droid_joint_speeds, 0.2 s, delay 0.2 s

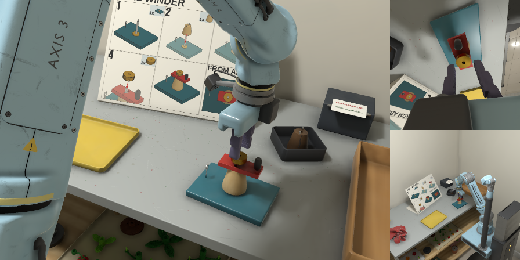R joints -13 29 -34 108 5 58 53, 519 -100 931, 0 0 -100, -99 17 0, 33. Torso joints 453. Base. Camera -37 -213 1287, 80 30 -52, 40 -92 7

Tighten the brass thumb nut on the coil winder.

[0.39, -0.13, 0.61, 0.09, -0.34, -0.13, -1.80, 0.54, 0.000, 0.000, 0.000, 0.00]
